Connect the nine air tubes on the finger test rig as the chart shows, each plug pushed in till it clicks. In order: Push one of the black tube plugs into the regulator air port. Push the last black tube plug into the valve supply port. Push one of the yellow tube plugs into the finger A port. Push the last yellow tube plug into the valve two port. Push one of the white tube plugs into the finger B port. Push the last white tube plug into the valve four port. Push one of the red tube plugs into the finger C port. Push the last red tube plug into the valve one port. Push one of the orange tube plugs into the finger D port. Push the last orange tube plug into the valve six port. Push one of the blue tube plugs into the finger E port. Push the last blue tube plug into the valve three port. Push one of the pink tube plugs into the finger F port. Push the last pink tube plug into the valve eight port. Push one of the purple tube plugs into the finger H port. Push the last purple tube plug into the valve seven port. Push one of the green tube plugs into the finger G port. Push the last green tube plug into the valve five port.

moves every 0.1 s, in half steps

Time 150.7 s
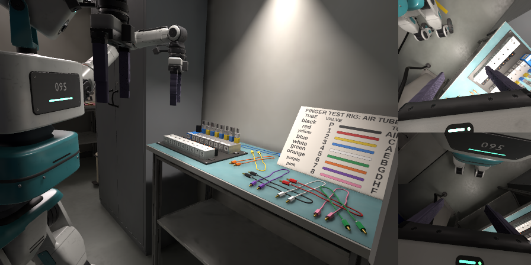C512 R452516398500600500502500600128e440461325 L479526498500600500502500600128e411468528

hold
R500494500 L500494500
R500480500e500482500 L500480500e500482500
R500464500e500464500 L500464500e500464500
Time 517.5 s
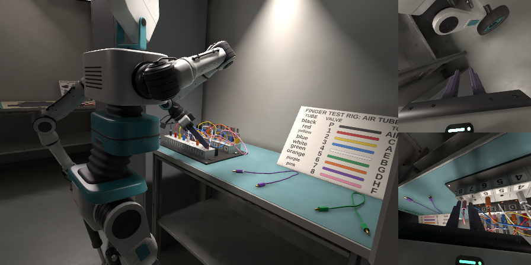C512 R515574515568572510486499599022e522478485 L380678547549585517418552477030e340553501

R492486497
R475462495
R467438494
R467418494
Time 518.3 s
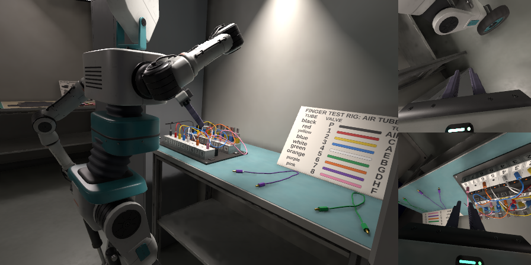C512 R509549511559580509486499599022e529465470 L380678546549585517418552477030e340553501

R533502470494504535506
R533510470496502537500
R533512468496502537503
R533510468496502537500
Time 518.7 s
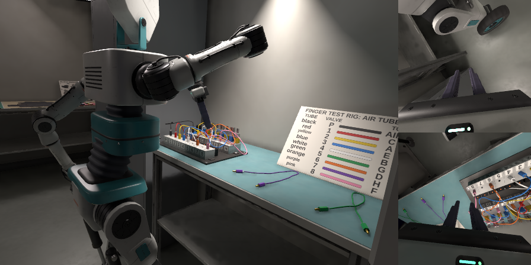C512 R517551504534594505488499599031e544471447 L380678547549585517418552477030e340553501

R533508470496504537500
R533508470496504537500
R531510470496502537505
R529512471496502537500
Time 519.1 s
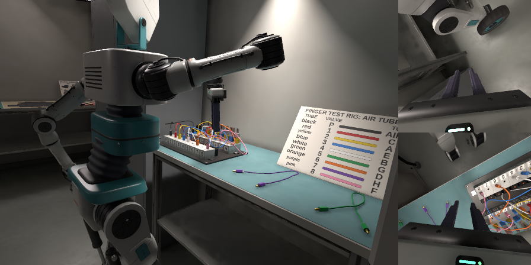C512 R524552497506600502491499600036e550481428 L380678547549585517418552477030e340553501

R529514473496502537503
R531516472496502535500
R529516473496502535500
R529516473496502537500
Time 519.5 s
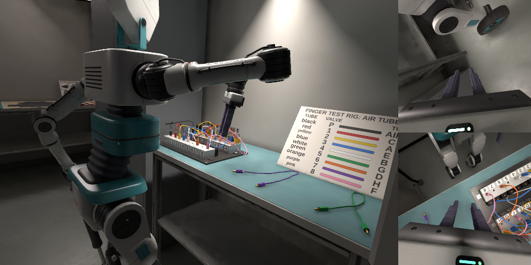C512 R530556491477597499492500600039e552490417 L380678547549585517418552477030e340553501

R529518473498502536505
R529518473498502536500
R529516473496502537500
R531514472496502537500e503520506
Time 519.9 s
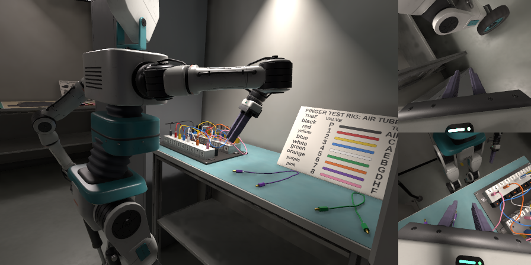C512 R537559485450587497494500600044e552497414 L380678546549585517418552477030e340553501

R531520472498502534505
R529532473498502534500
R524550477497502529500
R515572488498500518500
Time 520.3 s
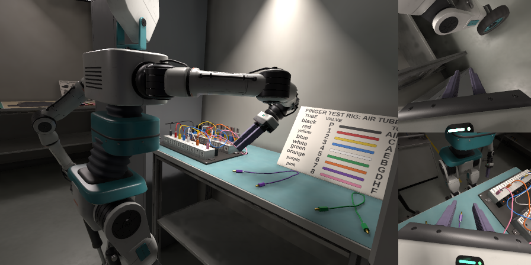C512 R543565480431572497496500600049e553504418 L380678546549585517418552477030e340553501

R507566495
R502532498500500500500
hold
R500500500
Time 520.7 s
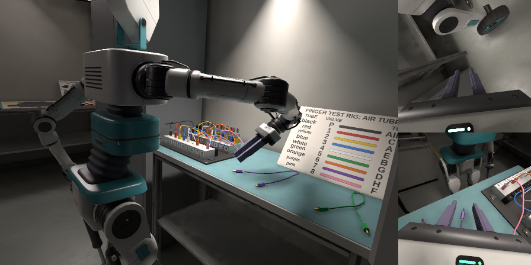C512 R544575479426568497496500600049e553509421 L380678547549585517418552477030e340553501

hold
hold
hold
R508524499500502500474
R516548500500504500500
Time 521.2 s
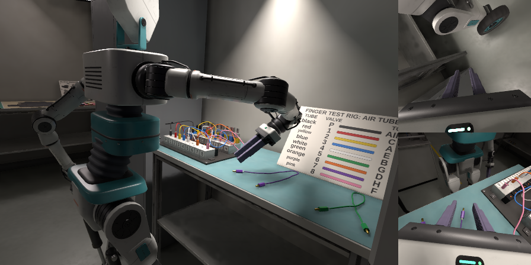C512 R545577479427568497496500600049e553509421 L380678547549585517418552477030e340553501

R516552500500504500500
R512542501500504500500
R508536501e500510516
R506530501
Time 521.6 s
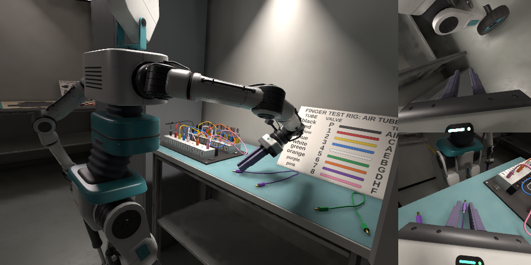C512 R548587479426568499499500600023e553514425 L380678546549585517418552477030e340553501

R504516502
hold
hold
R502504500500500498477
hold
